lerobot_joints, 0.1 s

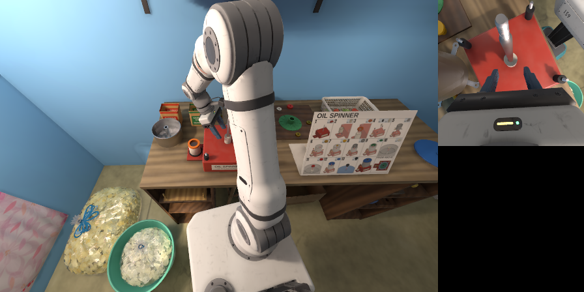R joints -12 22 113 -21 67 -33, 465 7 157, -26 -40 -88, -83 55 0, 55. Torso joints 505. Base. Camera -4 132 689, 59 -15 -80, -24 -97 0
{"j1.pos": -11.7, "j2.pos": 22.3, "j3.pos": 113.2, "j4.pos": -21.4, "j5.pos": 67.0, "j6.pos": -32.6, "grip.pos": 50, "t1.pos": 505.4, "forward.pos": 0.0, "left.pos": 0.0, "turn_left.pos": 0.0}

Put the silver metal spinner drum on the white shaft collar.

{"j1.pos": -12.4, "j2.pos": 22.3, "j3.pos": 107.9, "j4.pos": -22.6, "j5.pos": 71.9, "j6.pos": -36.1, "grip.pos": 50, "t1.pos": 505.4, "forward.pos": 0.0, "left.pos": 0.0, "turn_left.pos": 0.0}
